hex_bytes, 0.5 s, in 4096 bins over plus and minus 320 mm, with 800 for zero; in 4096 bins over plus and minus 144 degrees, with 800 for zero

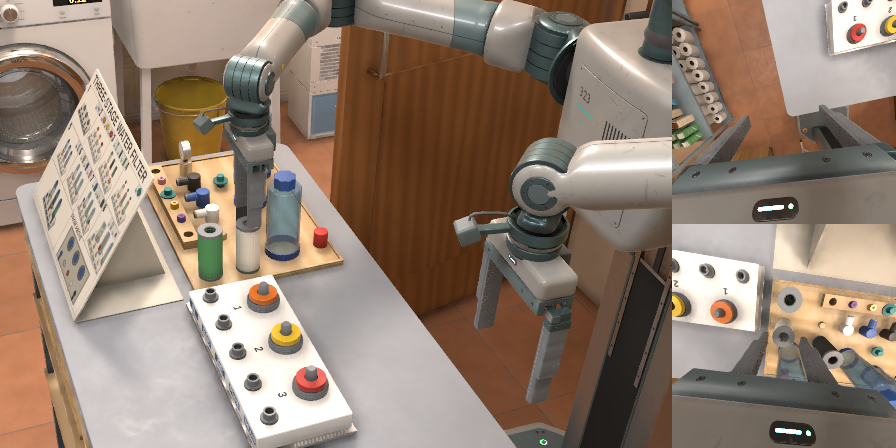R -99 974 1445, 0 100 0, -39 0 92, 58. L 265 804 902, 0 100 0, -34 0 94, 128. Base. Camera 1110, 3 57 82, 100 -6 0

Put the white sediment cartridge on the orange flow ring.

7F67FD8B88008008009247FF7FE801800800800000800800800
